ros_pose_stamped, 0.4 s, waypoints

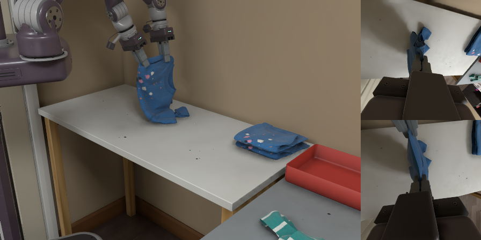R 439 68 240, 41 -3 -91, 40 -89 21, 8. L 547 120 237, 8 -19 -98, 39 -90 21, 7. Base. Camera -8 -1360 624, 36 85 -38, 92 -39 0
right_pose: {position: {x: 0.4391, y: 0.0679, z: 0.2396}, orientation: {x: 0.952, y: 0.222, z: 0.201, w: 0.064}}
right_gripper: {position: 0.0081}
left_pose: {position: {x: 0.5469, y: 0.1195, z: 0.2372}, orientation: {x: 0.974, y: 0.201, z: 0.019, w: 0.102}}
left_gripper: {position: 0.0067}
base: {forward: 0.0000, left: 0.0000, turn_left: 0.000}

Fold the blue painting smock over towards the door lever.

right_pose: {position: {x: 0.4242, y: 0.0996, z: 0.2154}, orientation: {x: 0.951, y: 0.226, z: 0.200, w: 0.060}}
right_gripper: {position: 0.0000}
left_pose: {position: {x: 0.5322, y: 0.1518, z: 0.2126}, orientation: {x: 0.973, y: 0.205, z: 0.020, w: 0.102}}
left_gripper: {position: 0.0000}
base: {forward: 0.0003, left: 0.0000, turn_left: 0.000}
